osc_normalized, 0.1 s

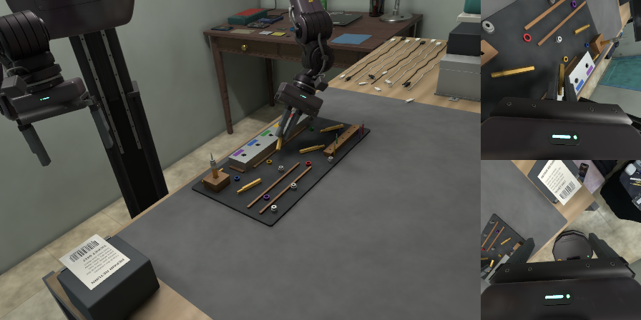R 460 -53 221, 16 7 -99, -16 -98 -10, 110. L 337 404 57, 21 -61 -77, -28 -79 55, 10. Base. Camera 1133 91 539, -82 20 -54, 31 94 -13

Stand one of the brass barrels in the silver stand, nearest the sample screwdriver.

[0.000, 0.000, 0.000, 0.000, 0.000, 0.000, -1.00, 0.008, -0.039, 0.023, -0.009, 0.092, 0.057, 1.00, 0.000, 0.000, 0.000]
